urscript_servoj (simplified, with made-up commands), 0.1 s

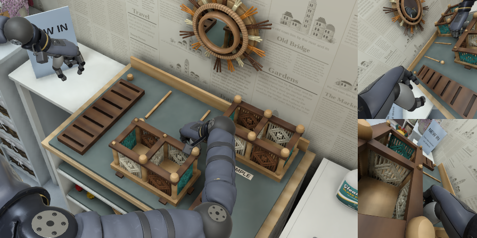R joints 69 33 -81 70 104 -57 -55, 598 -112 843, 0 0 -100, 15 99 0, 9, tips 15 29 124, 15 62 126, 6 44 71, -10 40 63, -21 39 57. L joints 97 75 -94 129 68 -63 45, 468 258 1017, 0 0 -100, -97 26 0, 21, tips 15 -22 125, 15 -72 126, 6 -43 74, -10 -40 66, -21 -39 60. Torso joints 692. Base. Camera -23 -618 1931, 48 43 -76, 68 -74 1
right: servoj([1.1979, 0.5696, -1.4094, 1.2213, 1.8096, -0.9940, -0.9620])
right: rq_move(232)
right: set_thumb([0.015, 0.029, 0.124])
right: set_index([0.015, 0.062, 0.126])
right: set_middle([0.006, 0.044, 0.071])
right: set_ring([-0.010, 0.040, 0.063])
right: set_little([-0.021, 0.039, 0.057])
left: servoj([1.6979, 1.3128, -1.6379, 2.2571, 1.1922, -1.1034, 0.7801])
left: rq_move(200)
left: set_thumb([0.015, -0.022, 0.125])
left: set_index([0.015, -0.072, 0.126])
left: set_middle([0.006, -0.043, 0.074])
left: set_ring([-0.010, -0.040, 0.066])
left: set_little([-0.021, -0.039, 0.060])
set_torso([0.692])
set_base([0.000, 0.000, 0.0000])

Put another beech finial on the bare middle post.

right: servoj([1.2695, 0.6029, -1.4252, 1.2957, 1.8218, -1.0188, -0.8827])
right: rq_move(255)
right: set_thumb([0.016, 0.041, 0.121])
right: set_index([0.017, 0.051, 0.123])
right: set_middle([0.006, 0.044, 0.069])
right: set_ring([-0.010, 0.040, 0.060])
right: set_little([-0.020, 0.039, 0.055])
left: servoj([1.6990, 1.3133, -1.6372, 2.2578, 1.1933, -1.1045, 0.7797])
left: set_thumb([0.015, -0.021, 0.125])
left: set_middle([0.006, -0.044, 0.074])
set_base([0.000, 0.000, 0.0001])
